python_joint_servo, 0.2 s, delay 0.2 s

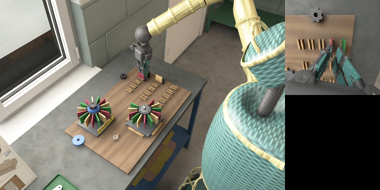R joints 136 36 36 110 -58 -60 63, 700 -210 94, -1 1 -100, -27 -96 -1, 15. Torso joints 447. Camera 59 681 1046, 40 -56 -73, -81 -59 0
arm.servo_j([2.377, 0.623, 0.623, 1.916, -1.016, -1.049, 1.100])
arm.gripper.move(0.015)
torso.move(0.447)

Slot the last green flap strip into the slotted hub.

arm.servo_j([2.300, 0.667, 0.661, 1.815, -1.064, -1.102, 0.747])
torso.move(0.448)
